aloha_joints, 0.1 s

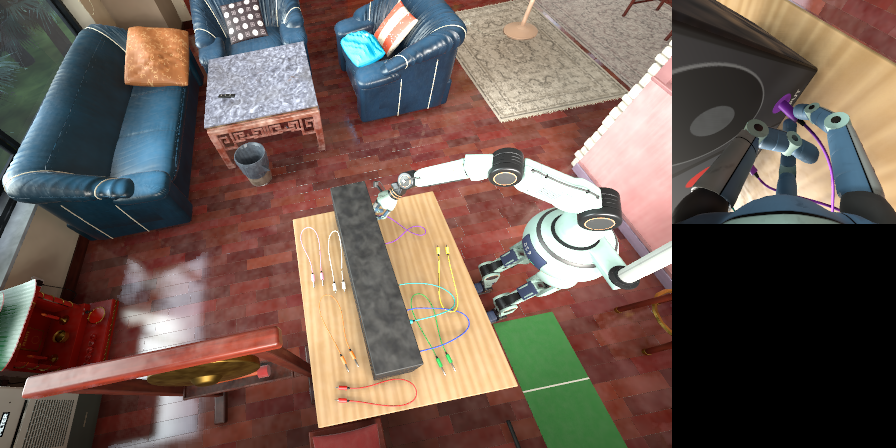R joints 29 58 62 -135 -29 -62, 712 -319 68, 61 1 -79, -79 2 -61, 27, tips 0 28 102, 12 15 148, -10 15 148. Torso joints 304. Base. Camera 918 402 1254, -2 -51 -86, -98 20 -9
[0.510, 1.007, 1.075, -2.354, -0.502, -1.091, 0.19, 0.000, 0.028, 0.102, 0.012, 0.015, 0.148, -0.010, 0.015, 0.148, 0.304, 0.000, 0.000, 0.000]

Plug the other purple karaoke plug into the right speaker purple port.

[0.513, 1.000, 1.091, -2.344, -0.499, -1.103, 0.22, 0.000, 0.028, 0.102, -0.007, 0.021, 0.139, 0.007, 0.021, 0.141, 0.304, 0.000, 0.000, 0.000]
